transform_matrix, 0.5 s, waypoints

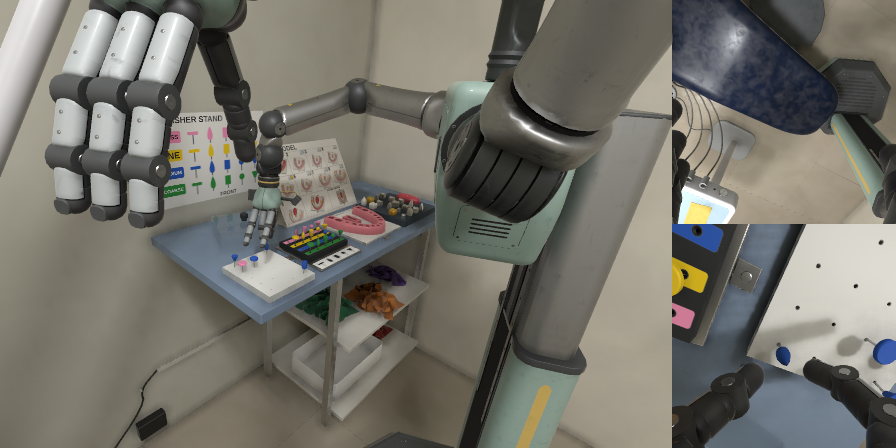R 562 -185 78, -2 11 -99, -8 99 11, 26, tips 0 -23 145, 23 101 131, 0 21 147, -23 101 131. L 319 460 457, 0 0 -100, 0 -100 0, 126, tips 0 76 145, 23 -74 147, 0 -74 147, -23 -74 147. Base. Camera 164 676 520, 21 -90 -39, -97 -25 7
right matrix: -0.996 -0.083 -0.018 0.562 -0.085 0.991 0.108 -0.185 0.009 0.109 -0.994 0.078; gripper: 0.026; thumb: 0.000 -0.023 0.145; index: 0.023 0.101 0.131; middle: 0.000 0.021 0.147; ring: -0.023 0.101 0.131
left matrix: 1.000 0.000 -0.002 0.319 0.000 -1.000 -0.002 0.460 -0.002 0.002 -1.000 0.457; gripper: 0.126; thumb: 0.000 0.076 0.145; index: 0.023 -0.074 0.147; middle: 0.000 -0.074 0.147; ring: -0.023 -0.074 0.147
base: 0.000 0.000 0.000

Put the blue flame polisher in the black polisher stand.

right matrix: -0.996 -0.083 -0.018 0.563 -0.085 0.991 0.107 -0.185 0.009 0.108 -0.994 0.052; gripper: 0.021; thumb: 0.000 -0.020 0.145; index: 0.023 0.103 0.129; middle: 0.000 0.019 0.147; ring: -0.023 0.103 0.128
left matrix: 1.000 0.000 -0.001 0.319 0.000 -1.000 -0.001 0.460 -0.001 0.001 -1.000 0.457
